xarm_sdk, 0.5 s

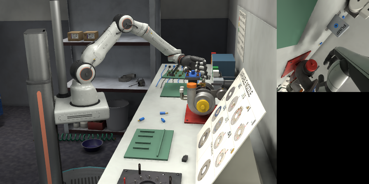R 687 -101 967, -26 -96 -1, 92 -25 -31, 27, tips 24 33 154, 23 101 156, 9 62 105, -14 57 94, -31 56 84. Base. Camera 28 -1835 1450, 17 94 -30, 98 -19 -3
arm.set_servo_cartesian([687.1, -101.1, 967.0, -92.1, 71.7, 162.6])
arm.set_gripper_position(168)
arm.move_thumb(23.5, 32.9, 154.4)
arm.move_index(23.4, 100.8, 156.4)
arm.move_middle(8.8, 61.6, 105.1)
arm.move_ring(-13.9, 56.9, 93.6)
arm.move_little(-30.6, 55.9, 84.4)
base.move(0.0, 0.0, 0.0)

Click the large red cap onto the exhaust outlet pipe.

arm.set_servo_cartesian([686.2, -98.5, 970.3, -91.6, 71.7, 162.8])
arm.move_thumb(23.8, 32.3, 155.2)
arm.move_index(23.5, 100.2, 156.4)
arm.move_middle(8.8, 61.6, 105.3)
arm.move_ring(-14.0, 57.6, 92.9)
arm.move_little(-30.4, 56.0, 84.5)
base.move(0.0, -0.2, 0.0)
